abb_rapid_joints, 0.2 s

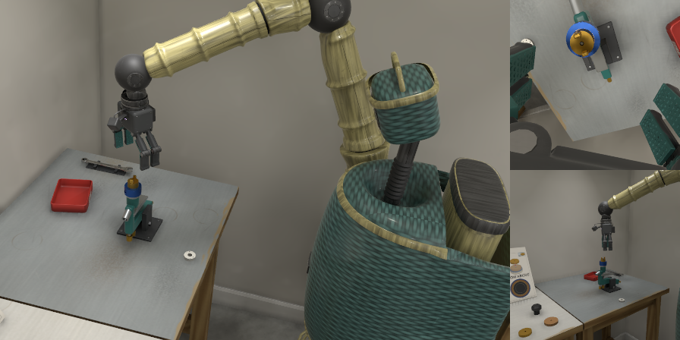R joints 158 2 24 97 -13 -67 155, 689 -39 255, -3 -3 -100, 80 -61 -1, 112. Torso joints 482. Camera 244 1119 1033, 10 -84 -54, -97 -20 13
MoveAbsJ [158.3,2.4,24.1,96.9,-12.8,-67.0,154.7], vmax, fine, tool0;
g_MoveTo 112.0;
Set_torso [482.3];

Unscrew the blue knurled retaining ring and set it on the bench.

MoveAbsJ [158.2,3.0,25.9,97.0,-13.7,-66.3,159.3], vmax, fine, tool0;
